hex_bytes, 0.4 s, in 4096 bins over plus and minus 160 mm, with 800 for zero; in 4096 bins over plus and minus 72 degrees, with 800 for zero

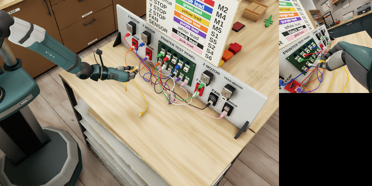R -32 854 809, 63 39 67, 73 1 -69, 3, tips 18 32 125, 16 56 125, 7 45 63. Base. Camera 1009, -1 78 62, 100 1 0

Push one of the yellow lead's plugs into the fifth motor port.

86ABF382878B7FC828FFF800800800800800800800800800800800800
